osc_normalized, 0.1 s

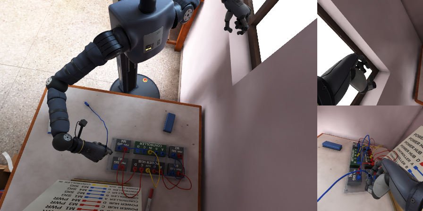R 395 -485 142, 2 35 -94, 93 34 15, 3, tips 18 34 106, 18 58 107, 7 45 62, -10 43 55, -22 42 50. L 386 212 537, 50 0 -87, -87 0 -50, 12, tips 17 -28 106, 17 -66 108, 6 -43 74, -10 -40 66, -21 -39 60. Base. Camera 552 -450 1044, -19 34 -92, 62 77 16

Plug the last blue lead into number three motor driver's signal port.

[0.084, -0.032, -0.008, 0.080, 0.049, -0.129, 0.99, 0.000, 0.012, -0.006, -0.001, -0.013, -0.006, 0.000, 0.000, 0.000, 0.000, 0.000, 0.000, 0.000, 0.000, 0.000, 0.000, 0.000, 0.000, 0.000, 0.000, 0.000, 0.75, 0.000, 0.000, 0.000, 0.000, 0.000, 0.000, 0.000, 0.000, 0.000, 0.000, 0.000, 0.000, 0.000, 0.000, 0.000, 0.000, 0.000, 0.000]
